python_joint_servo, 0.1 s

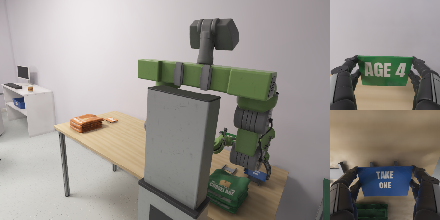R joints -1 4 47 50 128 137 -141, 530 -190 50, -10 0 -99, 0 -100 0, 113, tips 19 -65 148, 18 65 148, -18 65 149, -18 -65 148. L joints -30 -20 35 82 103 38 -33, 616 31 184, 99 0 -10, 0 -100 0, 113, tips 19 65 148, 18 -65 148, -18 -65 148, -18 64 148. Torso joints 733. Base. Camera -682 -357 733, 77 57 -29, 61 -79 6
right.servo_j([-0.015, 0.077, 0.827, 0.871, 2.239, 2.395, -2.463])
right.gripper.move(0.113)
right.move_thumb(0.019, -0.065, 0.148)
right.move_index(0.018, 0.065, 0.148)
right.move_middle(-0.018, 0.065, 0.149)
right.move_ring(-0.018, -0.065, 0.148)
left.servo_j([-0.528, -0.347, 0.614, 1.433, 1.796, 0.666, -0.577])
left.gripper.move(0.113)
left.move_thumb(0.019, 0.065, 0.148)
left.move_index(0.018, -0.065, 0.148)
left.move_middle(-0.018, -0.065, 0.148)
left.move_ring(-0.018, 0.064, 0.148)
torso.move(0.733)
base.move(0.000, 0.000, 0.000)

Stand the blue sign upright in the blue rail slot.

right.servo_j([0.005, 0.053, 0.872, 0.881, 2.216, 2.418, -2.500])
right.gripper.move(0.098)
right.move_thumb(0.019, -0.037, 0.150)
right.move_index(0.018, 0.020, 0.149)
right.move_middle(-0.018, 0.021, 0.149)
right.move_ring(-0.018, -0.021, 0.149)
left.servo_j([-0.553, -0.325, 0.604, 1.417, 1.769, 0.691, -0.563])
left.gripper.move(0.098)
left.move_thumb(0.019, 0.037, 0.150)
left.move_index(0.018, -0.022, 0.149)
left.move_middle(-0.018, -0.021, 0.149)
left.move_ring(-0.018, 0.022, 0.149)
